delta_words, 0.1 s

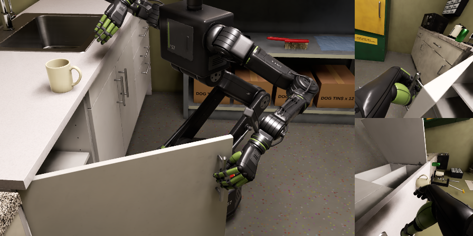R -292 486 1380, -73 69 4, 8 13 -99, 92, tips 15 -7 125, 21 100 125, 4 100 126, -13 101 122, -28 100 105. L 115 729 826, -80 60 1, 1 0 100, 0, tips 13 -44 122, 24 -46 123, 4 -51 125, -13 -59 123, -28 -49 110. Camera 1499, 0 54 84, 100 1 0

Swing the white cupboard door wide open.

R right 0 open 1t500500500m499500500r500500500l500500500 L right 3 up 2 tipaway 0t500503500i497495501m500499500r500498500l500498500
